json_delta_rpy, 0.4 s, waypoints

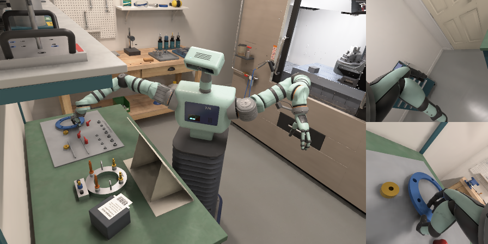R 118 -797 21, 0 0 -100, -42 -91 0, 11, tips 15 23 90, 15 58 92, 5 37 58. L 329 447 305, 0 0 -100, -91 -42 0, 81, tips 13 10 103, 18 -89 104, 3 -90 105. Base. Camera 1303 157 882, -85 -18 -50, -24 97 5

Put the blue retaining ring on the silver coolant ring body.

{"right": {"position": {"x": 22.3, "y": 7.5, "z": 11.5}, "rotation": {"roll": -0.2, "pitch": 0.1, "yaw": 0.0}, "grip": 0.00, "thumb": {"thumb_x": 1.5, "thumb_y": 12.7, "thumb_z": -5.0}, "index": {"index_x": 2.0, "index_y": -14.0, "index_z": -7.0}, "middle": {"middle_x": 0.0, "middle_y": 0.0, "middle_z": -3.6}}, "left": {"position": {"x": -0.1, "y": 0.4, "z": -0.2}, "rotation": {"roll": -0.1, "pitch": 0.0, "yaw": 0.0}}}
